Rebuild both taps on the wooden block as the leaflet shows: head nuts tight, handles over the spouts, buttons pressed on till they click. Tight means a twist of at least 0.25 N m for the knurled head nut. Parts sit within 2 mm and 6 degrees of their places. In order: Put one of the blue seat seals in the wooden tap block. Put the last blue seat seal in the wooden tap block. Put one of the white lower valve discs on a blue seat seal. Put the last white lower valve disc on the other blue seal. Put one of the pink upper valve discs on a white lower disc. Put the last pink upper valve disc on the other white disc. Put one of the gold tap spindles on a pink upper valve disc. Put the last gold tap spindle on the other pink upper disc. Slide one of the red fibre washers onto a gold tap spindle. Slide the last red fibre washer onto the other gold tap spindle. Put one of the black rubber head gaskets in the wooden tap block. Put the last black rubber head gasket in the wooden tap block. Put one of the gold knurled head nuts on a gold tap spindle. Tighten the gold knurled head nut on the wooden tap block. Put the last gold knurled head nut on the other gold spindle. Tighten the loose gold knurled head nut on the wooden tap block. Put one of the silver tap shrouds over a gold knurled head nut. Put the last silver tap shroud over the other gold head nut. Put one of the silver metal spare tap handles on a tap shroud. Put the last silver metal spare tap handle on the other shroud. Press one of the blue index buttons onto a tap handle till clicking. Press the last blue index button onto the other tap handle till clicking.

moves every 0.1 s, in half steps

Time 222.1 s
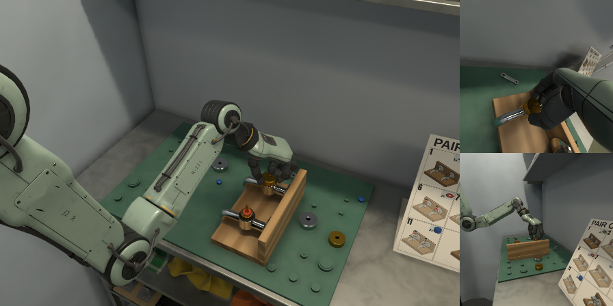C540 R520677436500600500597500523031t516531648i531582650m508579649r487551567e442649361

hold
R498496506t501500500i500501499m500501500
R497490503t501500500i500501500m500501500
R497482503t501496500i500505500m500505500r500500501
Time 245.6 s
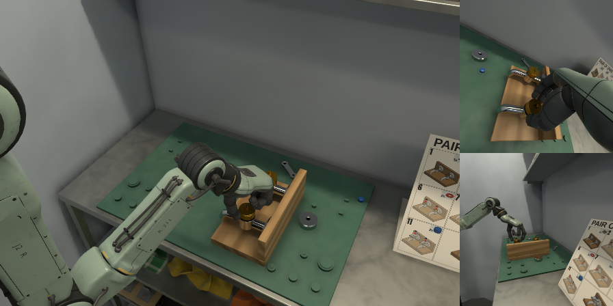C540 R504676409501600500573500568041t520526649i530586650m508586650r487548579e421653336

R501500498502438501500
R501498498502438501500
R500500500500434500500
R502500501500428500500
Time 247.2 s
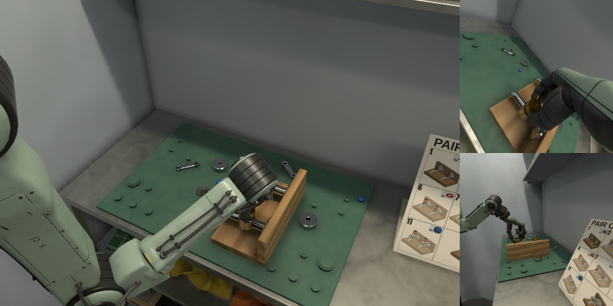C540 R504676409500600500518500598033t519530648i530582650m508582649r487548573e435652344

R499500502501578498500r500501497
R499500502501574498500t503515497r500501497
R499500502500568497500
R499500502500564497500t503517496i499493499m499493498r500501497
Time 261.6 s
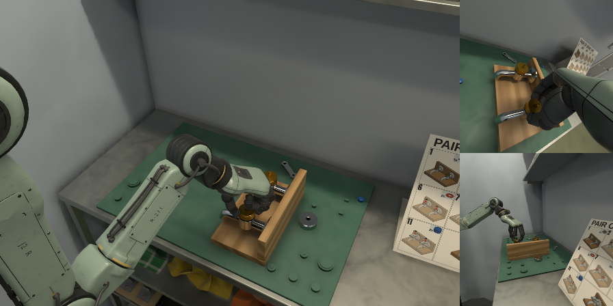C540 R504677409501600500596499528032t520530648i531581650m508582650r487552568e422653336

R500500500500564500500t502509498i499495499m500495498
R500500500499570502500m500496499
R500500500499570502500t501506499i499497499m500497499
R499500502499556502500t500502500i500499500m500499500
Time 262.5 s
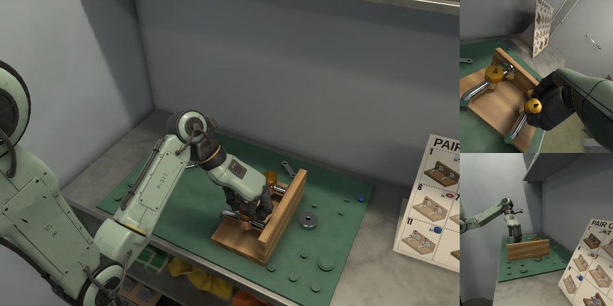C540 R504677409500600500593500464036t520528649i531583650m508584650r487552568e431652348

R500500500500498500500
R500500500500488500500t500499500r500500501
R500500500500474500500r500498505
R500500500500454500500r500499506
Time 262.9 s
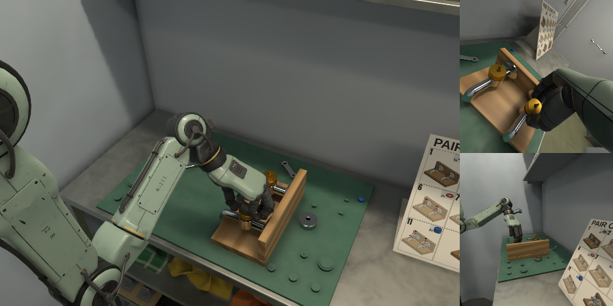C540 R504677409500600499597500474041t520526649i531586650m508586650r487551570e430653346

R500500500500436500500t499500500r500499506
R500500497501430498500r500499506
R500500497501430498500r500498505
R500500500503432500500r500498504
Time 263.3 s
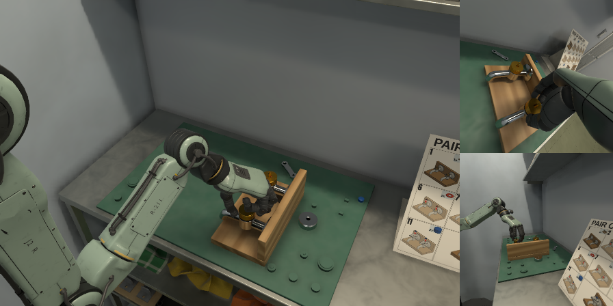C540 R504677409500600499598500518041t520526649i531586650m508586650r487550577e424653337

R500498500503436500500
R500498500501438498500
R500500500501440498500
R500500500502440501500
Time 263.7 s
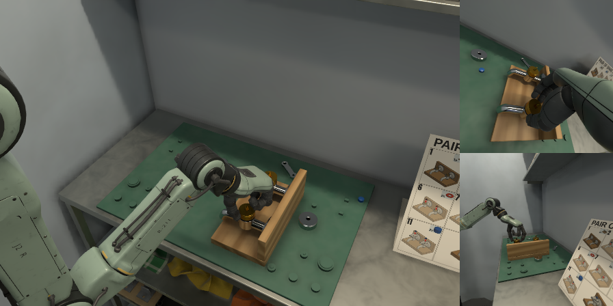C540 R504677409501600500574499567041t519526649i531586650m508586650r487548580e421653336

R501500498502438501500
R501500498500436500500
R500500500500432500500
R502500501500426503500
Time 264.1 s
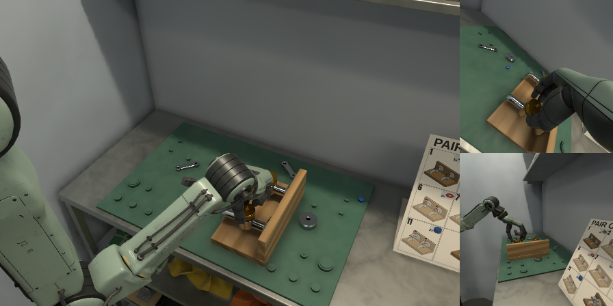C540 R504677409501600500539499592041t519526649i531586650m508586650r487548580e428653341

R502500501499420502500
R501500498499414502500t500501500i500498500m500499500
R501500498500428503500t500505500i500494500m500495500
R502500501500452503500t500505500
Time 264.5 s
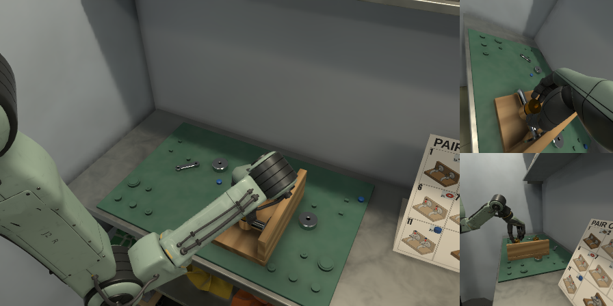C540 R504677409501600501473499596038t520527649i531583650m508585650r487548580e443651347

R500500500499476502500t500502500i499499500m500499500
Rt500508498i499498499m500499499r500500498
R499500502499512502500t500514497i499494498m500496498r500500496
R499500502499528502500t500515497i499493498m500494498
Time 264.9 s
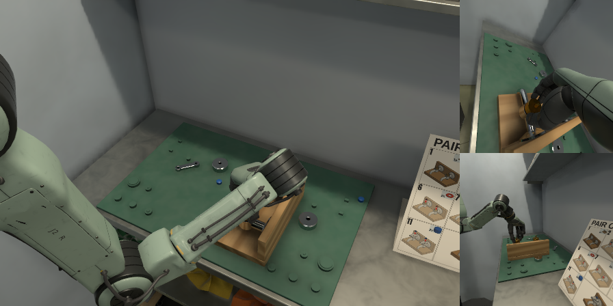C540 R504677409500600501466499594034t520529649i531581650m508582649r487548578e446650348

R499500502498554499500t501517496i499492498m500493498r500500496
R499500502498578499500r500500497
R499498502500584500500r500500497
R499498502501580498500t502515496r500501497
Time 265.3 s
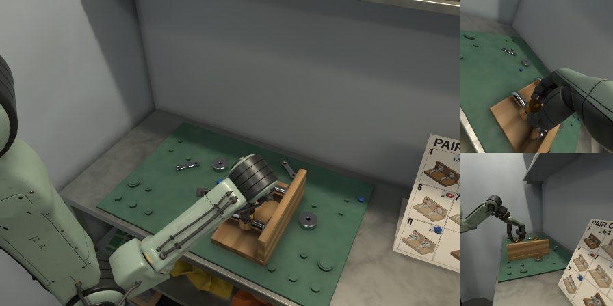C540 R504677409500600500509500600033t519530648i531581650m508582649r487548574e433653343

R500500500501574498500t503515497i499493499m500494498r500501497
R500498500501568498500r500501497
R499498502498564499500t503514497r500501497
R499500502498562499500i499494498
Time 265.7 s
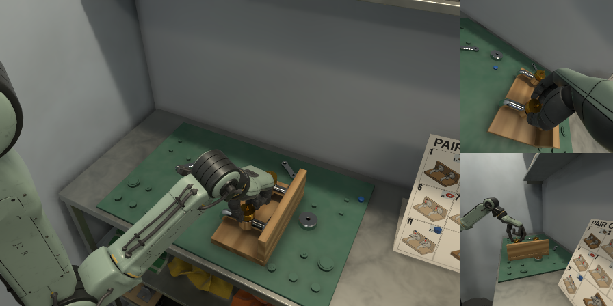C540 R504677409500600500565500576033t519529649i531581650m508582649r487550569e423653338

R500500500500562497500t502512498m500495499r500501498
R500500500501562498500r500502499
R499498502500562500500
R500500500497564500500
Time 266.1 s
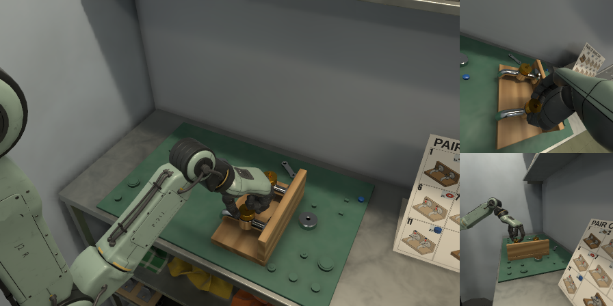C540 R504677409500600501593499537033t519530649i531581650m508582650r487552567e422653336

R500500500498564499500t502511498
R500500500500568500500
R500500500499572502500t501509498i500495499m500496498
R500498500499562502500t500504499i500498499m500498499
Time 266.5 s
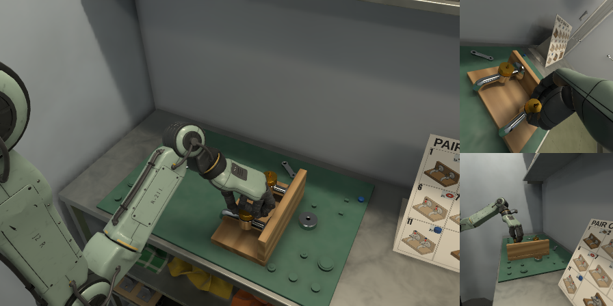C540 R504677409501600500600499492033t520529649i531581650m508582650r487552567e428653343

R500498500499544502500t499500500i499500500m500500501
R500498500499524502500t500499500i499501500m500501500
hold
Rt501499500i500501500m500501500
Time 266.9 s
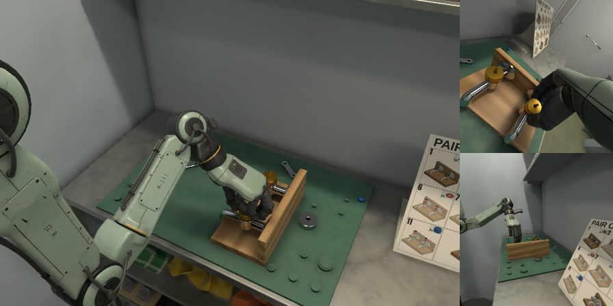C540 R504677409500600500593500464037t519527649i530583650m508584650r487552567e431652348

Rt501498500i500502500m500502500
Ri500503500m500502500
R500502500500488500500
R500502500500472500500r500498505
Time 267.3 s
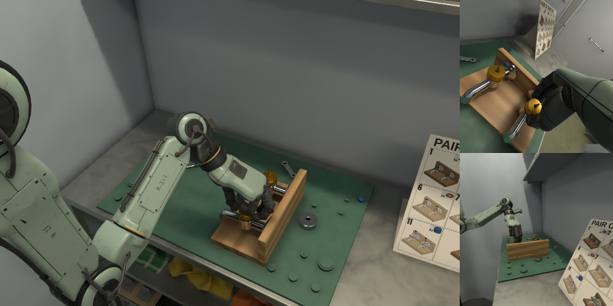C540 R504677409500600499596500471041t520526649i530586650m508586650r487552568e431652348

R498500499500452500500r500497508
R498500499500434500500r500497508
R498500499501428498500r500499506
R500500500501430498500r500500504
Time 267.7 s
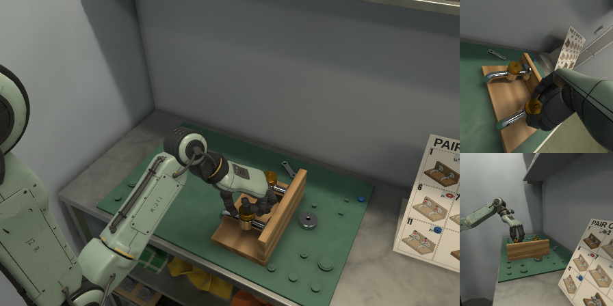C540 R504677409500600499598500520041t520526649i530586650m508586650r487548577e425653339

R500500500503434500500r500500503
R500498500503438500500
R501500498501438498500
R501500498500438500500
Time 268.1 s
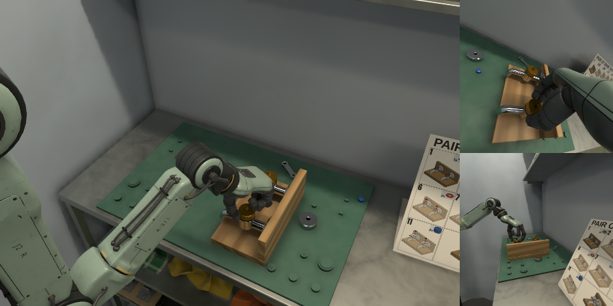C540 R504677409501600499577500564041t520526649i530586650m508586650r487548580e421653336

R500500500502440501500
R500500500502438501500
R501500498500436500500
R501500498500432500500
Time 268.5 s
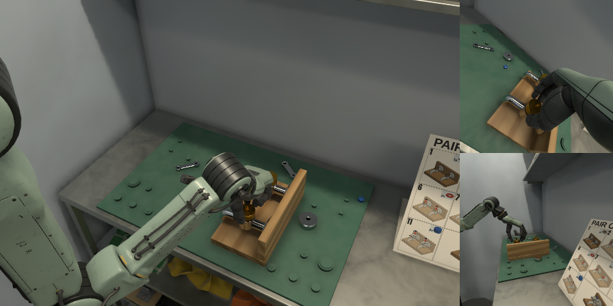C540 R504677409501600500538499593041t520526649i530586650m508586650r487548580e426653340

R500500500502426501500
R502500501500418503500
R503500500499416502500t500502500i500499500m500498500
R501500498499432502500t500506500i500496500m500495500
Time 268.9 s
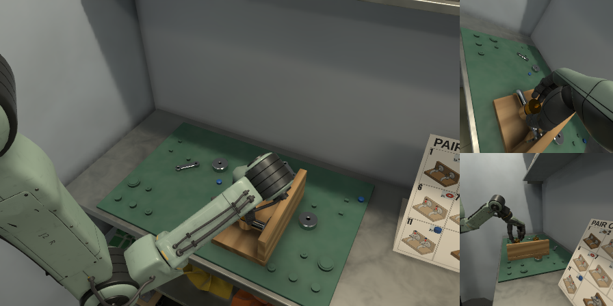C540 R504677409501600501478499597039t520527649i530585650m508585650r487548580e440652346

R500500500499454502500i500496500m500495500
R500500500499476502500t499500500i500496500
R499498502499494502500t500507498i500499499m500498498r500500499
R499500502499514502500t500515497i500496499m500495498r500500496
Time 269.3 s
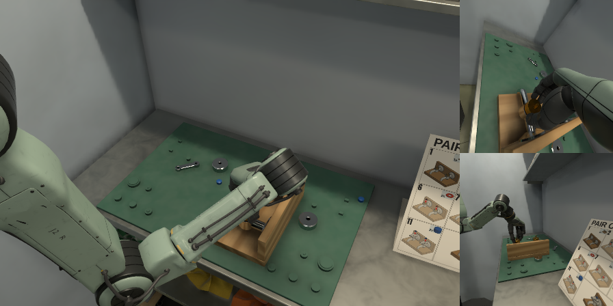C540 R504677409500600501464499593035t520528649i530582649m508582649r487548579e447650349

R500500500499530502500t500514497i500497499
R497500500500556500500t501515496i499496499r500500496
R499500502500580500500t502516496i499495499m499494498r500500497
R499498502500584500500m499493498r500500497
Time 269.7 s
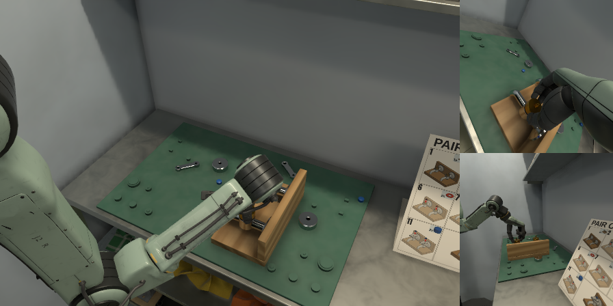C540 R504677408499600500511500599033t519530648i531582649m508582649r487549574e436652344

R499500502498580499500r500501497
R499500502500574497500r500501497
R499498502501568498500r500501497
R499498502501566498500
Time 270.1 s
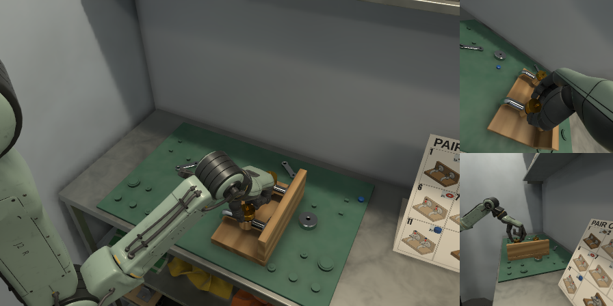C540 R504677409500600500556500583033t519530648i531582649m508582650r487550570e424653338

R499500502498564499500r500501498
R499500502498562499500
R499498502500562500500t503515497r500501498
R499498502500562500500
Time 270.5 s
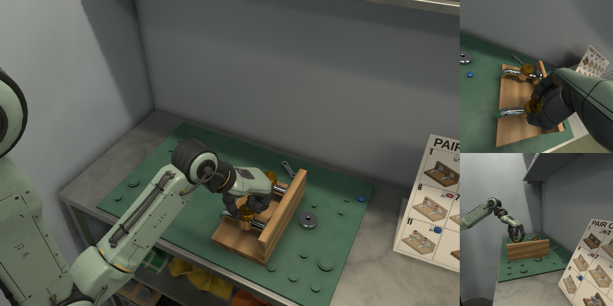C540 R504677409500600500591500542033t519530648i531582650m508582650r487551568e421653336

R502500501498564499500
R502500501498566499500
R499498502500570500500t502514497m500494498r500501500
R500500503500574500500t501511498i499496499m500495498
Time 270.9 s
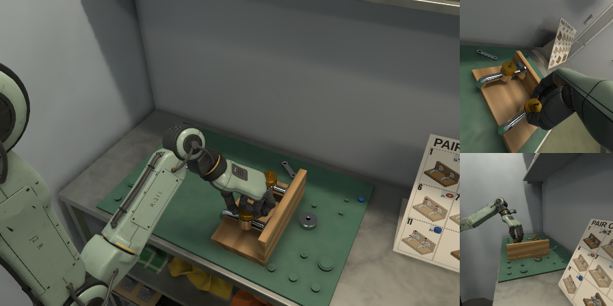C540 R504677409500600501600500492033t520530649i531582650m508582650r487552567e426653340

R502500501498562499500t500504499i500498499m500498499r499500500
R500498500497542500500t500499500i500501500m500500501r500499500
R500498500499524502500m500501500
Rt501499500i500501500
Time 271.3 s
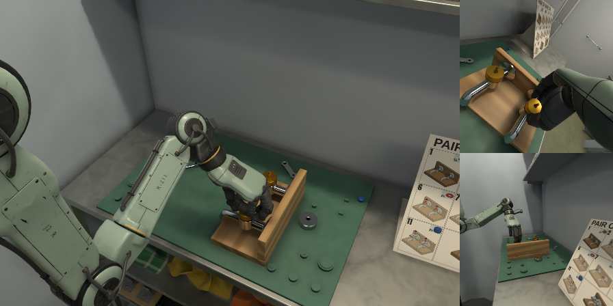C540 R504677409501600500593499464036t519528649i531583650m508583650r486551567e431652348

Ri500501500m500501499
Rt501498500i500502500m500502500
R500500500500498500500t500498500
R500500500500486500500r500500501
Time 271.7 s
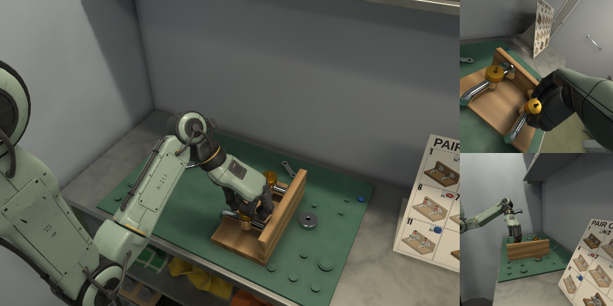C540 R504677409500600500594500467040t520526649i531585650m508585650r487551567e431652348

R500500500500470500500m500501500r500498506
R500500500500450500500r500497507
R500500500500434500500r500498508
R498500499501428498500r500500506
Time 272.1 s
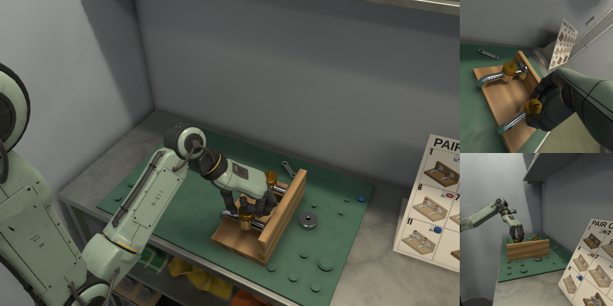C540 R504677409500600499600500508041t520526649i531586650m508586650r487548576e427653341

R498500499501430498500t499500500r500500504
R500500500503434500500r500500503
R501500498503438500500
R501500498501440498500
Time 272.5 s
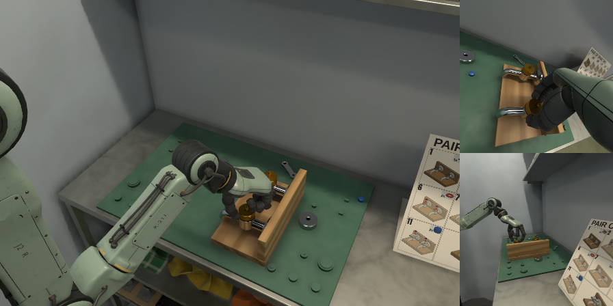C540 R504677409501600500583500555041t519526649i531586650m508586650r487548580e421653336

R500500500500440500500
R500500500502438501500
R500500500502438501500
R501500498500436500500
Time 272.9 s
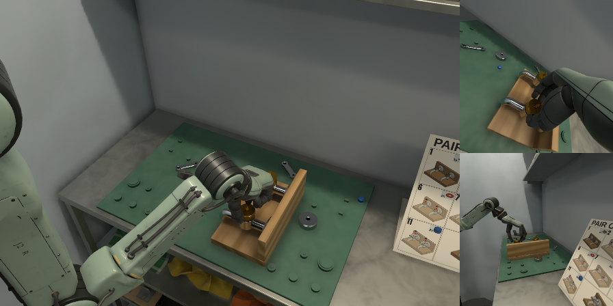C540 R504677409501600500548499587041t519526649i531586650m508586650r487548580e424653338

R501500498500430500500
R502500501499426502500
R502500501499418502500
R501500498500416503500t500502500m500498500
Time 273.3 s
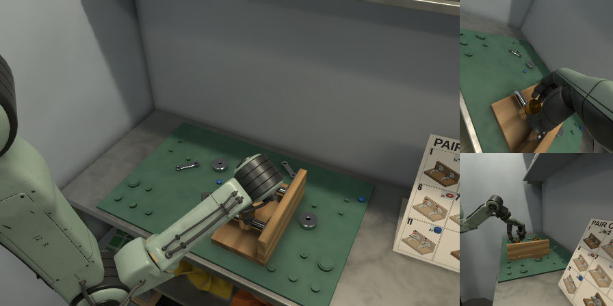C540 R504677409501600501490499600041t519526649i531586650m508586650r487548580e436652345

R501500498500434503500t500505500i500496500m500495500
R500498500499456502500t500505500
R500498500499478502500t500500499i500496500m500497500
R499500502499496502500t500504499i499500500
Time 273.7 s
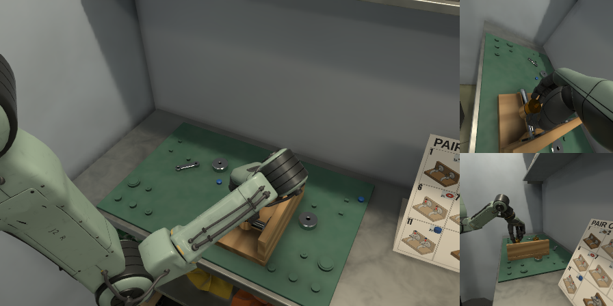C540 R504677409500600501463499593036t520527649i531582650m508582650r487548580e446650349

R499500502499516502500t501513497i499497499m500496498r500501497
R500500500499534502500t501521495i499493498m500492497r500500496
R500500500500558500500t502523495i499492498m500491497
R499500502498580499500i499492498r500500497
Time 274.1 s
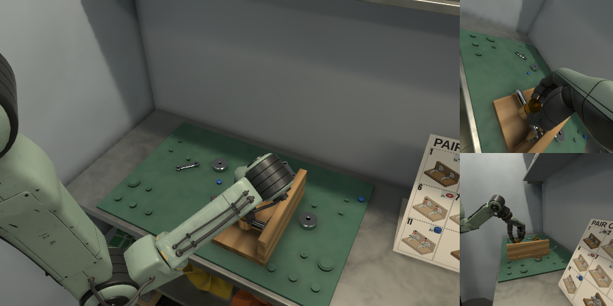C540 R504677409500600500496500600032t519530648i530582649m508581649r487548576e440652346

R497500500498584499500r500500497
R497500500501580498500t502518496m500493498r500500497
R499500502501574498500t503516497i500493499r500501497
R499500502501568498500t503515497i500494499m500494498r500501497
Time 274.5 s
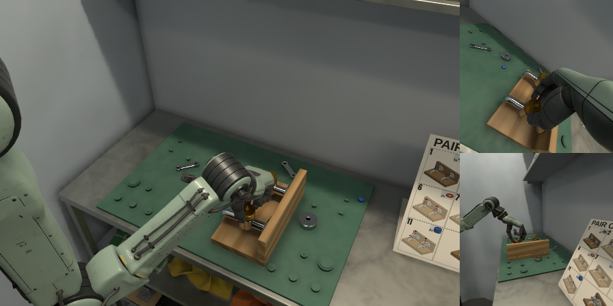C540 R504677409500600500547500588032t518530649i530582649m508581650r487549572e426653340

R499500502501564498500t503514497r500501497
R499500502498562499500t503513497i499495499r500501497
R499500502498562499500t503511497i499496499m500495498
R499500502500562500500t502511498r500501498
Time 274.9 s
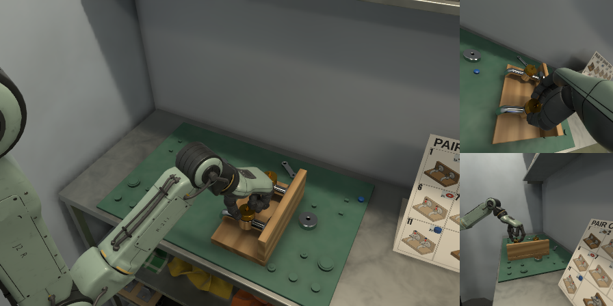C540 R504677409500600500582500557033t519530649i531582650m508581649r487550569e421653336

R499500502500562500500r500502499
R499500502498564499500t502513497i499494499
R499500502498566499500m499494498
R500500503500572500500
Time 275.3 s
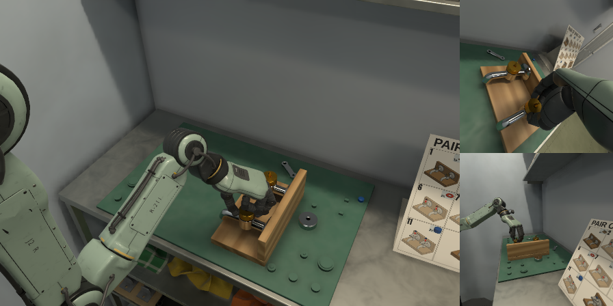C540 R504677408500600500600500504032t520530648i531583650m508581649r487552568e425653338

R500500503500574500500t502509498i499495499m500495499
R502500501498558499500t501503500i500498500m501498500
R502500501497540500500t500499500i500501500m501500500
R500500500499522502500m500501500
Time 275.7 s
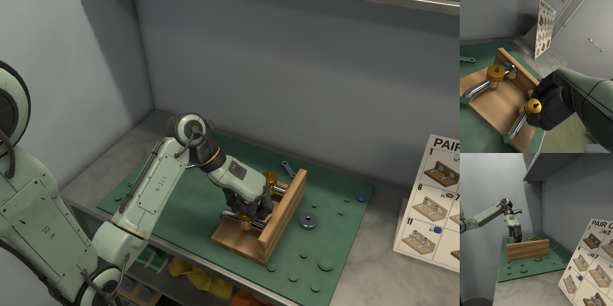C540 R504677409501600500594499466036t519528649i531583650m508582650r487552568e430652347

Ri500502500m500501500
Rt501500500m500501500
Rt501499500i500502500m500502500
R500500500500498500500t501498500i500501500
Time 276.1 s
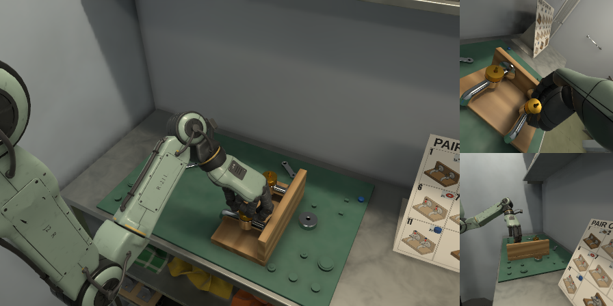C540 R504677409500600500594500465038t520527649i531585650m508584650r487552568e431652348

R500500500500486500500
R500500500500470500500t500499500m500501500r500499503
R500500500500448500500m500501500r500498506
R500500500500432500500m500501500r500499506
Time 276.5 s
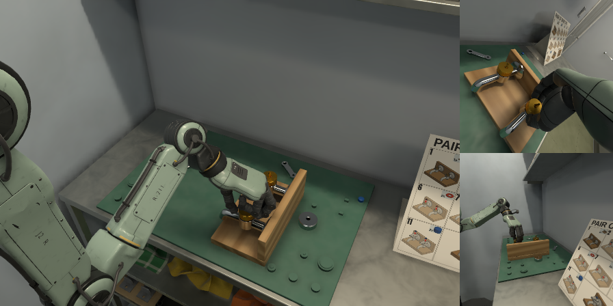C540 R504677409500600499600500495040t520526649i531585650m508586650r487550572e428653343

R498498499501430498500i500501500r500499506
R498498499501434498500r500499505
R500500500501436498500r500498505
R501500498503438500500
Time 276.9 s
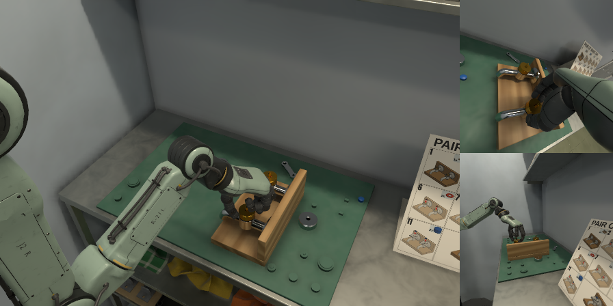C540 R504677409501600499589500545041t520526649i531586650m508586650r487549579e422653336

R501500498502438501500
R500500500500440500500
R500500500500440500500
R500500500502438501500
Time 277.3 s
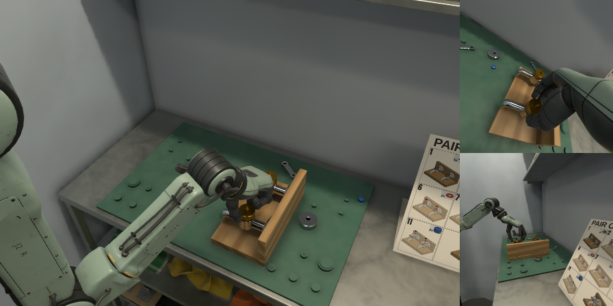C540 R504677409501600500559500581041t520526649i531586650m508586650r487548580e422653337

R503500500502436501500
R503500500500430500500
R500500500500424500500
R500500500500418503500
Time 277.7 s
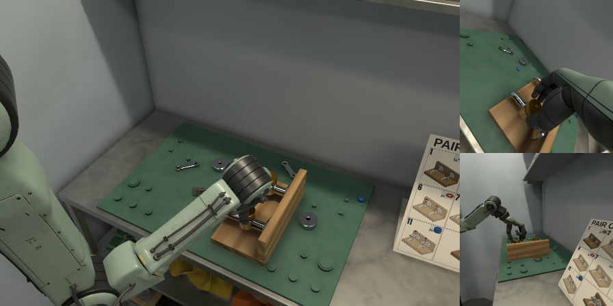C540 R504677409501600501515499599041t520526649i531586650m508586650r487548580e432653343

R503500500500416503500t500502500i500498500m500498500
R503500500499434502500t500505500i500495500m500495500
R500500500499458502500i500495500m500495500
R498500499499478502500t500502500i500499500m500499500
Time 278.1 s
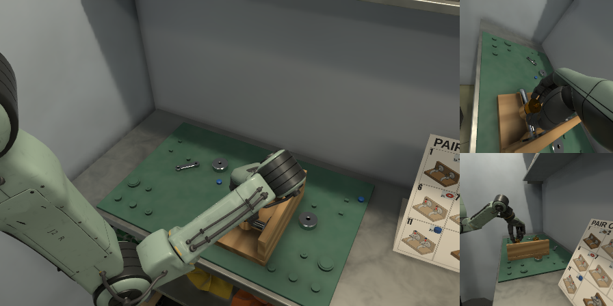C540 R504677409501600501464499593035t520528649i531582650m508582650r487548580e445650348

R500498500499496502500t500508498i499498499m500498498r500500498
R499500502499514502500t500515496i499495498m500494497r500500496
R499500502500532500500t500516496i499494498
R499500502500560500500t501517496i499494499m499493498r500500496
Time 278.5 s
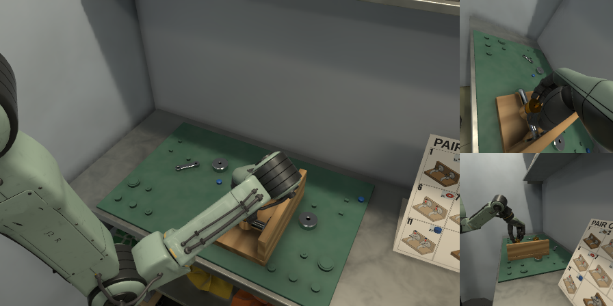C540 R504677409500600501480499598032t519530648i530581649m508582649r487548576e443651347

R499500502500582500500t502518496r500500497
R499498502500584500500i499494499m500493498r500500497
R499498502500580497500t503518496i499492499m500492498r500501497
R499500502500574497500t503517496i499493498r500501497
